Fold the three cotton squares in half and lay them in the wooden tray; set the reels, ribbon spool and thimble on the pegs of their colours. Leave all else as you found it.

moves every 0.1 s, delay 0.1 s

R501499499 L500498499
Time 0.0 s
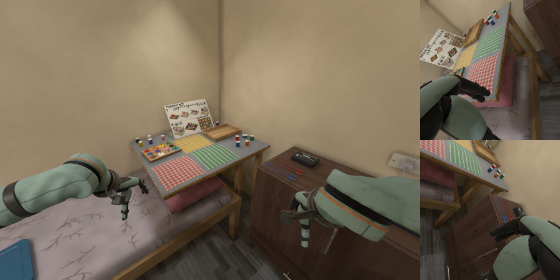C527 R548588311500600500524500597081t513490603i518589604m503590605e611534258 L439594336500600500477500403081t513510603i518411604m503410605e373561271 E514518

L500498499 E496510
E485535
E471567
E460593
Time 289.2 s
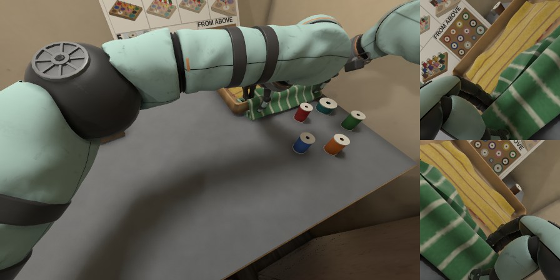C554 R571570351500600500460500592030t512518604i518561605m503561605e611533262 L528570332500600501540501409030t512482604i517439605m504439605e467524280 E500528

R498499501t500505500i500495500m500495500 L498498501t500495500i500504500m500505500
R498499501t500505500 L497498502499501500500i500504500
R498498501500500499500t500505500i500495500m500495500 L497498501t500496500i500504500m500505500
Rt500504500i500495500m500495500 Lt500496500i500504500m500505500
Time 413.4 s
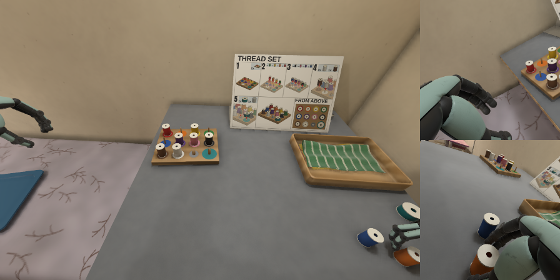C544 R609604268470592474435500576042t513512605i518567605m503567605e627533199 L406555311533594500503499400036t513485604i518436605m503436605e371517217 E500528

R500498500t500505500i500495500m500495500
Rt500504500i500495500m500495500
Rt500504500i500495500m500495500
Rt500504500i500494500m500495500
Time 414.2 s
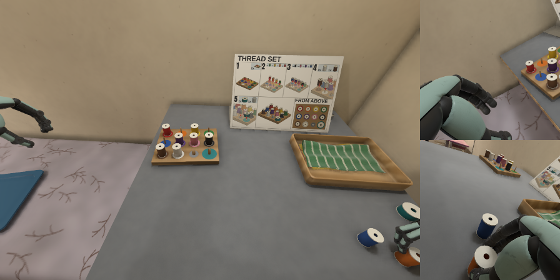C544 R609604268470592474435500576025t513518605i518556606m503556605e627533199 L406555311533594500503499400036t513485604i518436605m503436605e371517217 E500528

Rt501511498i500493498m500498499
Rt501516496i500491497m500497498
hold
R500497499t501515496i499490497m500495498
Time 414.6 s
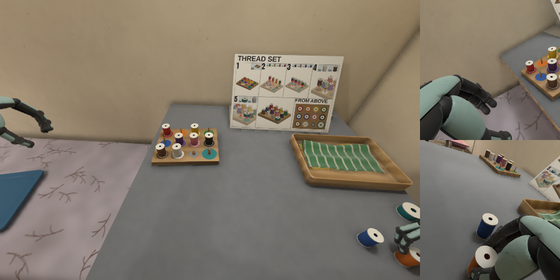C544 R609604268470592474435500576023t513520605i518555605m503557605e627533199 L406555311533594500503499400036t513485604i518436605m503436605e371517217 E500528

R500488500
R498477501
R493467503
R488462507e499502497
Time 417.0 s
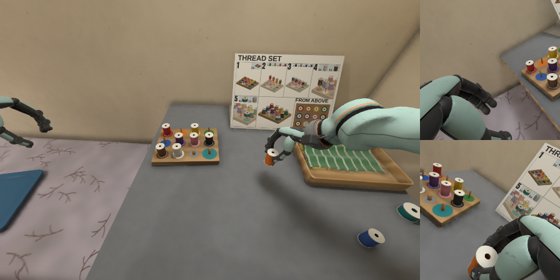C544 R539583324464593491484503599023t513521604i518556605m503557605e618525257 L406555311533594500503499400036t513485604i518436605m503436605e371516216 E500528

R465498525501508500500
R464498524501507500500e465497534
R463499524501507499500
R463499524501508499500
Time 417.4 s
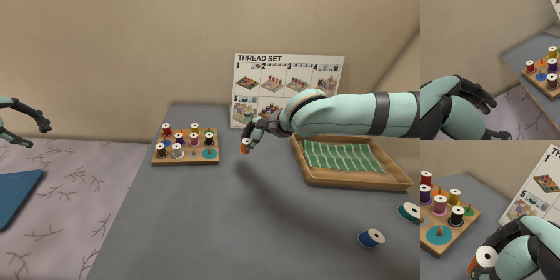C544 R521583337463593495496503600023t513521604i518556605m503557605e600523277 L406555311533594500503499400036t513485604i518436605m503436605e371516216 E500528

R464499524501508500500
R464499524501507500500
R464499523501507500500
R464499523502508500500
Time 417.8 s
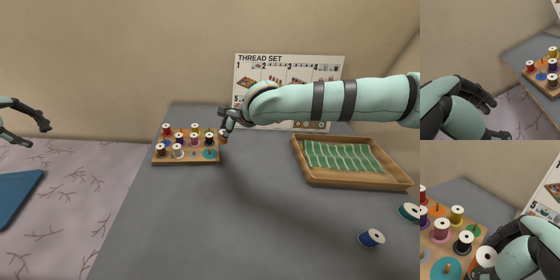C544 R505583347463593499507504600023t513521604i518556605m503557605e582524287 L406555311533594500503499400036t513485604i518436605m503436605e371516216 E500528

R464499523502508500500
R465500523501508500500
R466500523501507500500e450509510
R466500523501507500500e449510506
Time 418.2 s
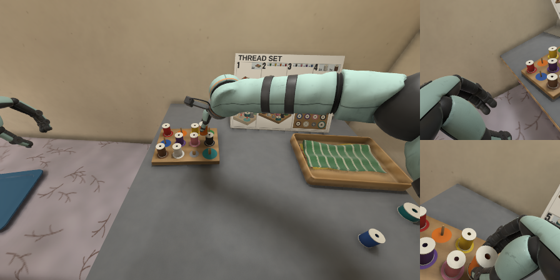C544 R488584358463593503518504598023t513521604i518556605m503557605e562527292 L407555311533594500503499400036t513485604i518436605m503436605e372516216 E500528

R467499523502508500500
R469500522502507500500
R473503519501505500500
R478507516
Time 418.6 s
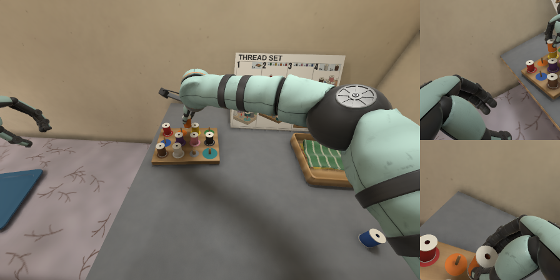C544 R474585367464593506527504596023t513521604i518556605m503557605e541534292 L407555311533594500503499400036t513485604i518436605m503436605e372516216 E500528

R485509512
R491508507
R496504503
hold
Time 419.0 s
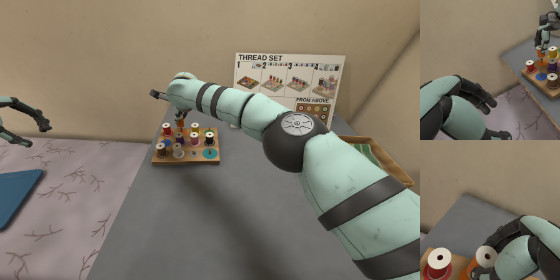C544 R469588371464593507527504596023t513521604i518556605m503557605e529542290 L407555311533594500503499400036t513485604i518436605m503436605e372516216 E500528

hold
hold
hold
hold
R504498497
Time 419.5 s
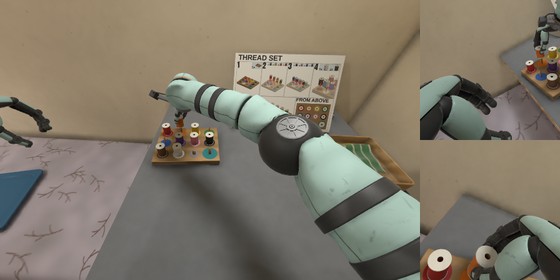C544 R469588372464593508527503596023t513521604i518556605m503557605e529542290 L407555311533594500503499400036t513485604i518436605m503436605e372516216 E500528

R504498496
hold
R502498497
hold
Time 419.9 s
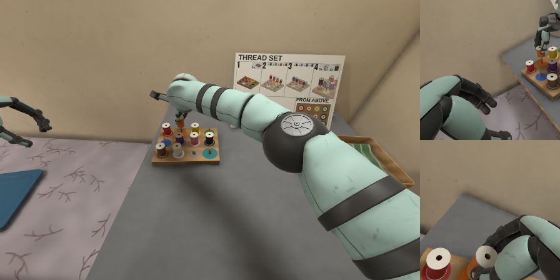C544 R470588371464593508527503596023t513521604i518556605m503557605e531541290 L407555311533594500503499400036t513485604i518436605m503436605e372516216 E500528

hold
R501499498501500499500
R501501498503501499500
R501503498503501499500
R501503497
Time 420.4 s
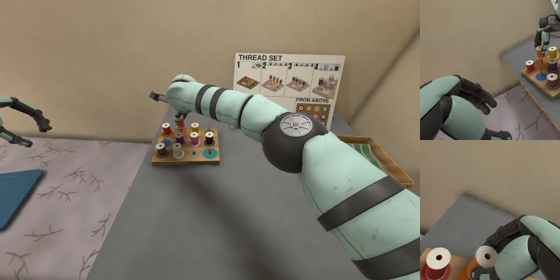C544 R469589372465593510528500596023t513521604i518556605m503557605e531541290 L407555311533594500503499400036t513485604i518436605m503436605e372516216 E500528

R501503497
R502503498
R502503498
R502504498
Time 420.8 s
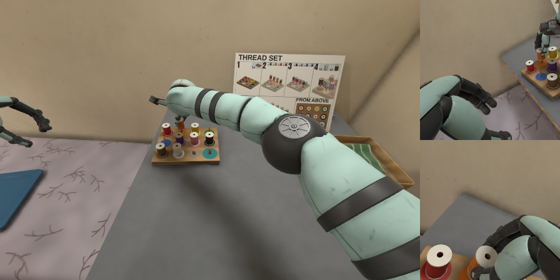C544 R469591372466593511528499596023t513521604i518556605m503557605e530542290 L407555311533594500503499400036t513485604i518436605m503436605e372516216 E500528

R501504498
R501503498
R502503497
R502503497
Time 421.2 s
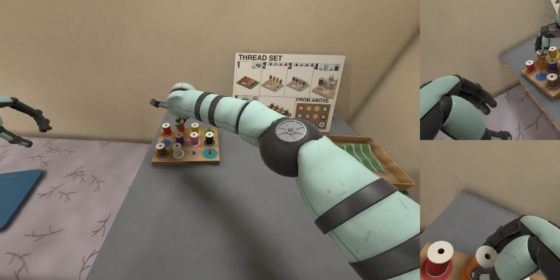C544 R469594372466593511528499596023t513521604i518556605m503557605e530544290 L407555311533594500503499400036t513485604i518436605m503436605e372516216 E500528

R502503498
R502503498
R502503498
R501503498
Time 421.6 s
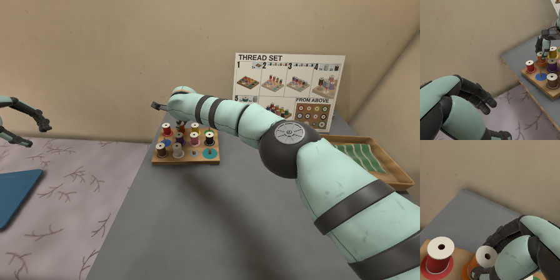C544 R469596372466593511528499596023t513521604i518556605m503557605e530545290 L407555311533594500503499400036t513485604i518436605m503436605e372516216 E500528

R501503498
R502503497
R502502497
hold
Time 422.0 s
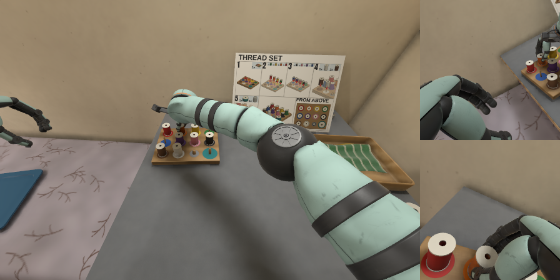C544 R469598371466593511528499596023t513521604i518556605m503557605e530546290 L407555311533594500503499400036t513485604i518436605m503436605e372516216 E500528

hold
Rt501512497
Rt500506499i500496499m500498499
Rt500499500i500501500m500501500
hold
Rt500499500i500502500m500502500
Rt500498500i500502500m500502500
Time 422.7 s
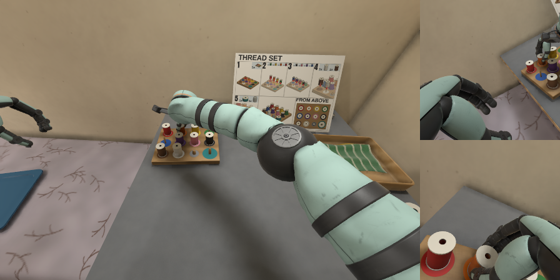C544 R469598372466593511528499596026t513519604i518557605m503558605e529547290 L407555311533594500503499400036t513485604i518436605m503436605e372516216 E500528

Rt500496500i500504500m500504500
Rt500494500i500507500m500506500
Rt500496500
Rm501503500
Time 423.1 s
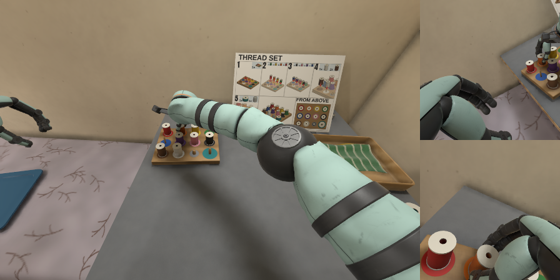C544 R469599371466593511528499596036t513514605i518563606m503563605e529547290 L407555311533594500503499400036t513485604i518436605m503436605e372516216 E500528

Ri500501500
hold
hold
R501495498t500499500i500501500m500501500
R501491498t500497500i500503500m500504500
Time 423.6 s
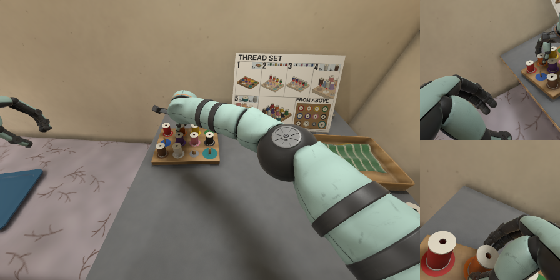C544 R469598372466593511528499596039t513513604i518565605m504565605e529546290 L407555311533594500503499400036t513485604i518436605m503436605e372516216 E500528

R502488497
R502486497
R502484498i500501500
R503483497500499500500
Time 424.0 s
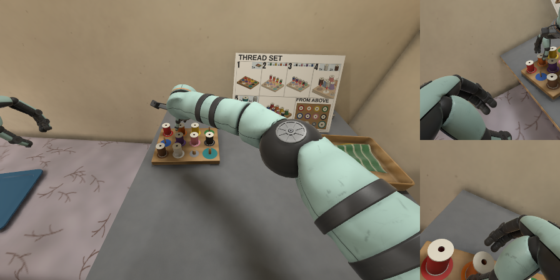C544 R469594371466593511528499596045t513511604i518568605m504568605e530544290 L407555311533594500503499400036t513485604i518436605m503436605e372516216 E500528

R510487491500497499500e517485504
R519493484500495499500e533479508
R529494477500493499500
R535494471500491499500
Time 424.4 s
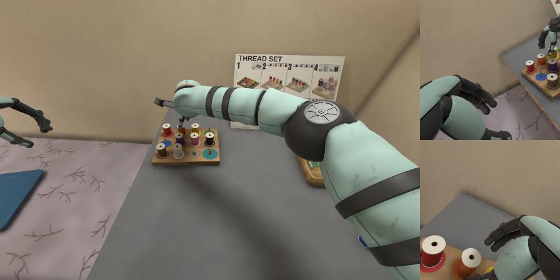C544 R476590366467594509522498598045t513511604i518568605m504569605e545534293 L407555311533594500503499400036t513485604i518436605m503436605e372516216 E500528

R537494469500490498500
R537495469500489498500
R537495470499489498500
R538496470499490498500
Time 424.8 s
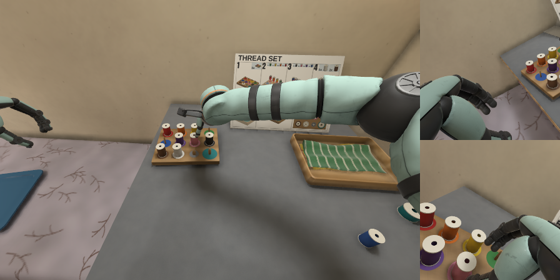C544 R492588353468595506506496600045t513511604i518568605m504569605e568526292 L407555311533594500503499400036t513485604i518436605m503436605e372516216 E500528

R538498470500489498500e544492487
R538499471501487497500
R538499470501486497500
R539499470501486498500
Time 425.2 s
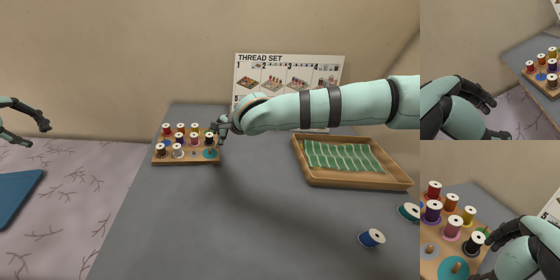C544 R508587340471596502488494599045t513511604i518568605m504569605e588523284 L407555311533594500503499400036t513485604i518436605m503436605e372516216 E500528

R539499470502486498500
R539499470502486498500
R540500470502486497500
R540500470502487497500e535496464
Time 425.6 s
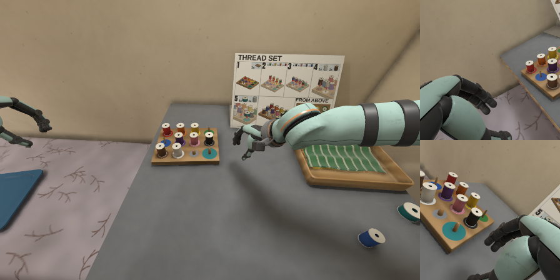C544 R525587328474596501467490594045t513511604i518568605m504569605e607524271 L406555311533594500503499400036t513485604i518436605m503436605e371516216 E500528

R539500470502487498500
R539500470502486498500
R539500471501486498500
R539500471501486498500
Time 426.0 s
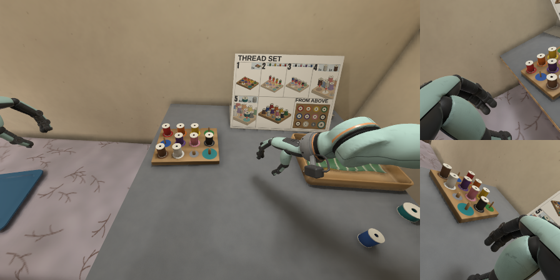C544 R540588317476597500451488586045t513511604i518568605m504569605e617523258 L406555311533594500503499400036t513485604i518436605m503436605e371516216 E500528

R539500471502486497500
R538500471502486497500
R538500472502486498500
R537500472502486498500
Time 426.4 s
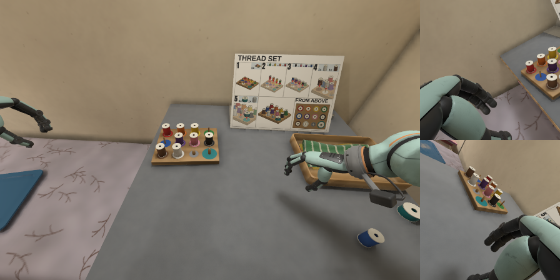C544 R559588303480598499432487572045t513511604i518568605m504569605e628526232 L406555311533594500503499400036t513485604i518436605m503436605e371516216 E500528

R537500473502486498500
R537500473502486498500
R536501474502486498500
R535501474502486498500e500508472
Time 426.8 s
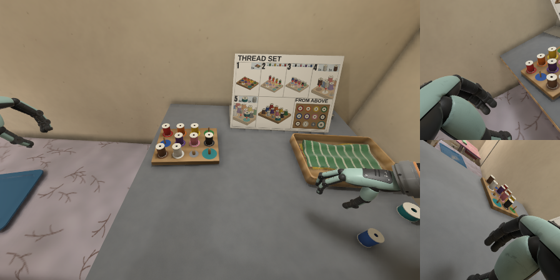C544 R573589293483599500420487558045t513511604i518568605m504569605e629528219 L406555311533594500503499400036t513485604i518436605m503436605e371516217 E500528

R535501475502487497500e499509475
R533502476502488497500e498507478
R528508479501492498500e498505484
R523514483e499505488
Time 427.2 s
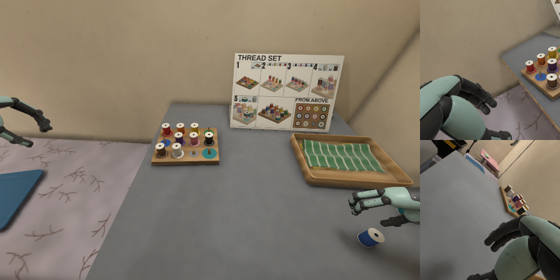C544 R589591281487599501410488541045t513511604i518568605m504569605e628532204 L406555311533594500503499400036t513485604i518436605m503436605e371516217 E500528

R517514487
R512512491
R506512495
R502512498
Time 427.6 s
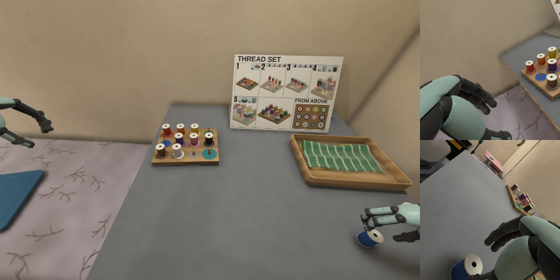C544 R594597278487599500410488541045t513511604i518568605m504569605e628534202 L406555312533594500503499400036t513485604i518436605m503436605e371517217 E500528

R501511499
R500510499500500500500
R500509498
R500507499
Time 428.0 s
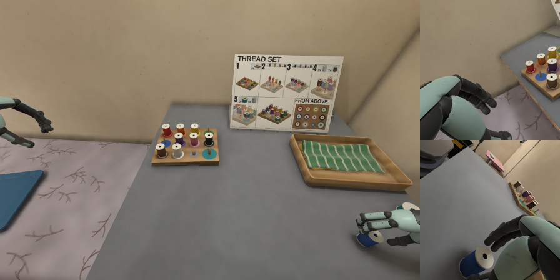C544 R595603277487599500410488541045t513511604i518568605m504569605e629533204 L406555311533594500503499400036t513485604i518436605m503436605e371517217 E500528

hold
hold
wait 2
R499499499
R498499500
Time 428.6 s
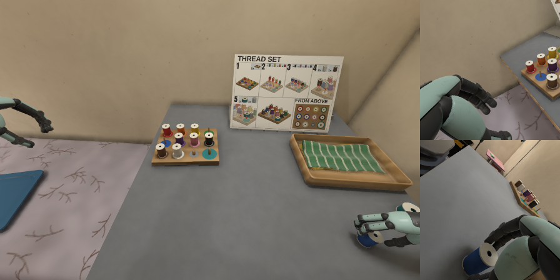C544 R595604277487599500410488541045t513511604i518568605m504569605e629533205 L406555311533594500503499400036t513485604i518436605m503436605e371517217 E500528

hold
hold
Rt500502500i500498500m500499500
Rt500505500i500495500m500495500
Rt500505500
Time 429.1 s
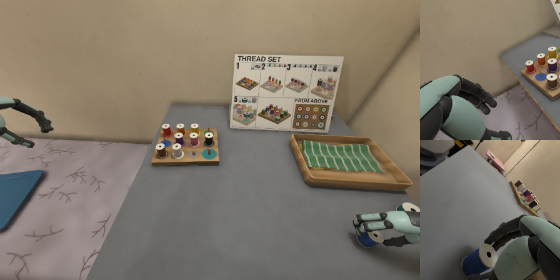C544 R594604278487599500410488541042t513512605i518566606m504567605e629533205 L406555311533594500503499400036t513485604i518436605m503436605e371517217 E500528

Rt500505500i500495500m500495500
Rt500504500i500495500m500496500
Rt500504500i500494500m500496500
Rt500504500i500494500m500496500
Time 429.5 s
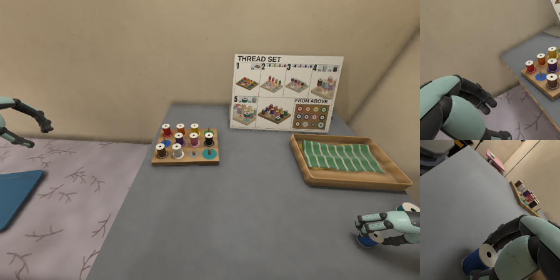C544 R594604278487599500410488541030t513517605i518560606m504561605e629533205 L406555311533594500503499400036t513485604i518436605m503436605e371517217 E500528

Rt500504500i500494500m500496500
Rt500502500i500499500m500496500
Rt500499500m500496501
Rm500496500
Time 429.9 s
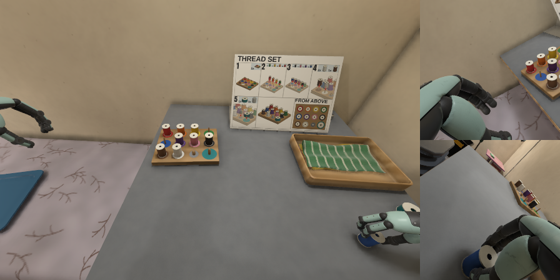C544 R594604278487599500410488541026t513518605i518558606m504557605e629533205 L406555311533594500503499400036t513485604i518436605m503436605e371517217 E500528

Rt500504499i500495499m500500499
Rt501510498i500493498m500500499
Rt501513497i500492498m500499499
Rt501508499i499495499m500499500
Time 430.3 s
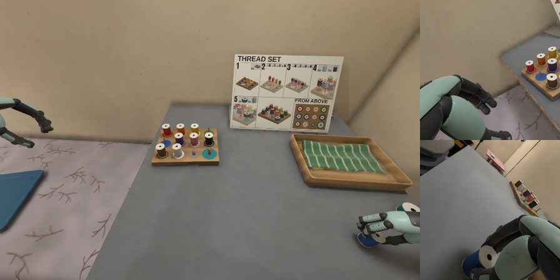C544 R594604278487599500410488541024t513520604i518556605m504557605e629533205 L406555311533594500503499400036t513485604i518436605m503436605e371517217 E500528

Rt501508499i499494499m500498500
Rt501509498i499493498m500497499
Rt501510498i500492498
hold
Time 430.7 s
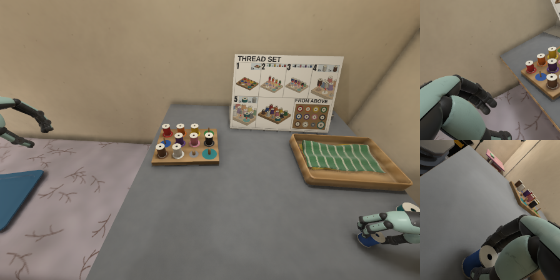C544 R594604278487599500410488541024t513520604i518556606m504556605e629533205 L406555311533594500503499400036t513485604i518436605m503436605e371517217 E500528

hold
R499490500
R498480500
R494469502
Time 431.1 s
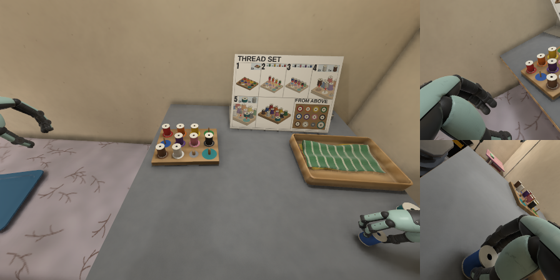C544 R594600278487599500410488541023t513520604i518556606m504556605e628533203 L406555311533594500503499400036t513485604i518436605m503436605e371517217 E500528

R489462505t501512497i499492498
R482466509t501513497i499491498m500497499
R476475514500502500500t502514496i499490497
R472484518500504500500
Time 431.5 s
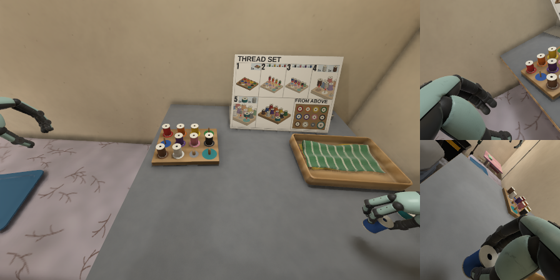C544 R587587282488599500410489542023t513520604i518556606m503556605e628531205 L406555312533594500503499400036t513485604i518436605m503436605e371517217 E500528

R471492520500505499500t502514497
R470496521500506499500
R468497524500507499500
R467497526500507499500
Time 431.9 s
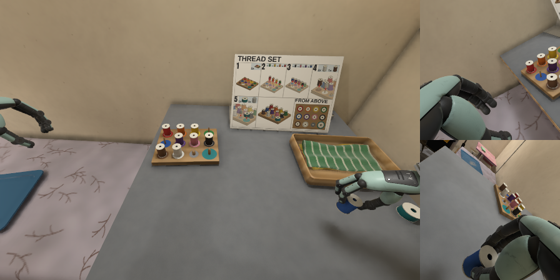C544 R573585292490599500414491550023t513520604i518556605m503556605e629528218 L406555311533594500503499400036t513485604i518436605m503436605e371517217 E500528

R466497528501507499500
R465498529501507499500
R464498529501507499500
R464498528501507499500
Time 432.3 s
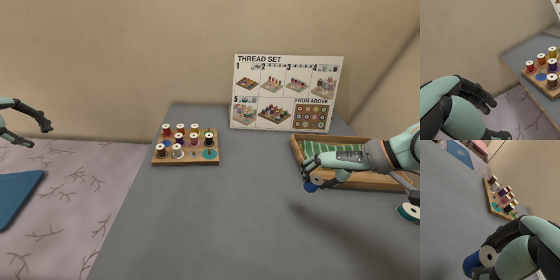C544 R560584303491600500419493558023t513520605i518556605m503556605e628526232 L406555311533594500503499400036t513485604i518436605m503436605e371517217 E500528

R463498527501507499500e481491546
R463498525501507499500e476489545
R463498523501507499500e474488541
R464498522501506499500
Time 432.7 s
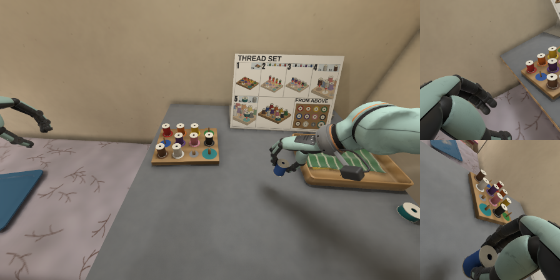C544 R542584316494600501426495567023t513520605i518556605m503556605e617521256 L406555311533594500503499400036t513485604i518436605m503436605e371516216 E500528

R464498521501504500500
R463499519501503500500
R462499518501503500500
R461498518501504500500
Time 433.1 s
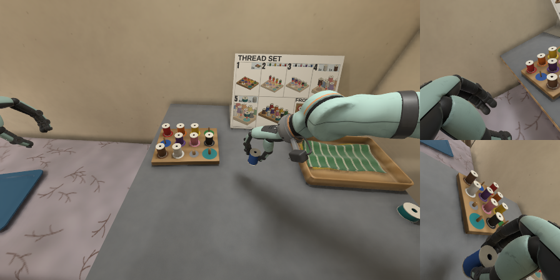C544 R525584325494600501429495570023t513520605i518556605m503556605e604518271 L406555311533594500503499400036t513485604i518436605m503436605e371516216 E500528

R461498518501504500500
R460499517501503500500
R460499517501503500500e459499523
R461499517501504501500e458499520
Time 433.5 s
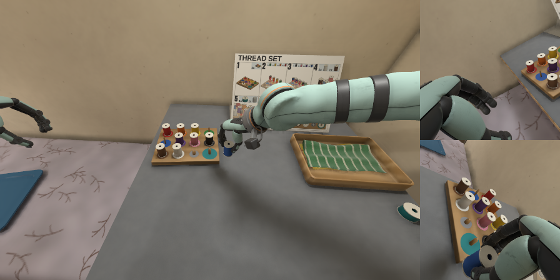C544 R509584332495600501432496573023t513520605i518556605m503556605e592517280 L406555311533594500503499400036t513485604i518436605m503436605e371516216 E500528

R461499516501504501500
R461498516501503500500
R461499516501503500500
R461499516502503500500
